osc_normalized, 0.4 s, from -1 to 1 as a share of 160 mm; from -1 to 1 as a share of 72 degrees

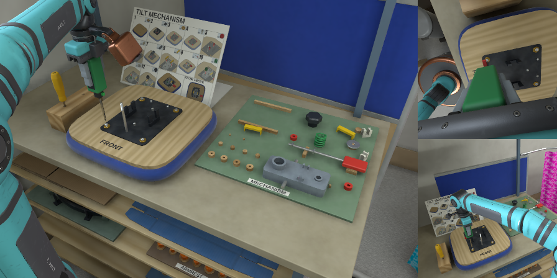R 554 -135 235, 0 0 -100, 73 -68 0, 42. Base. Camera -415 -235 739, 76 -18 -63, -25 -97 -1

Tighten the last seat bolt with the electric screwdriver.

[-0.002, 0.006, -0.088, 0.000, 0.000, 0.000, 0.42, 0.000, 0.000, 0.000]
